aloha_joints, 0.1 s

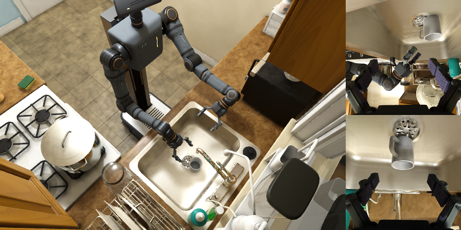R joints 11 11 100 16 -66 -6, 626 -246 899, 69 9 -72, -14 99 0, 104. L joints 52 -10 45 46 -100 -89, 600 -54 974, -19 -76 -62, 97 -24 0, 106. Torso joints 741. Camera 826 -609 2156, -30 35 -89, 75 66 1
[0.909, -0.176, 0.778, 0.807, -1.740, -1.545, 1.00, 0.186, 0.185, 1.740, 0.272, -1.157, -0.109, 0.98, 0.741]

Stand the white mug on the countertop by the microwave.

[0.910, -0.176, 0.776, 0.808, -1.739, -1.545, 1.00, 0.196, 0.176, 1.712, 0.267, -1.140, -0.118, 0.98, 0.741]
